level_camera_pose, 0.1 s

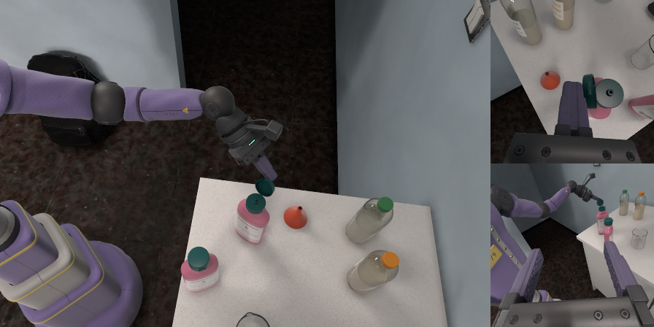R -432 455 -37, 67 7 74, 73 10 -68, 68. L 95 668 356, 61 61 -50, -66 5 -75, 0. Camera 898, 6 87 49, 100 -7 0
R392614241567507574573510432068 L524667339561561450434505425000

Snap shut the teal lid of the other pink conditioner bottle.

L522664336561561450434505425000
